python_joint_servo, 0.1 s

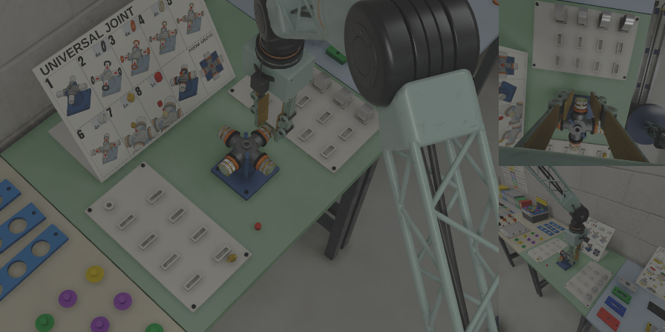R joints 29 52 85 0 43 -119, 810 -438 108, 0 0 -100, -100 0 0, 44. Torso joints 166. Base. Camera 293 255 1359, 33 -40 -86, -74 -68 3
arm.servo_j([0.513, 0.907, 1.480, 0.001, 0.754, -2.081])
arm.gripper.move(0.044)
torso.move(0.166)
base.move(0.000, 0.000, 0.000)

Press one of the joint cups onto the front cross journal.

arm.servo_j([0.528, 0.907, 1.473, 0.002, 0.762, -2.005])
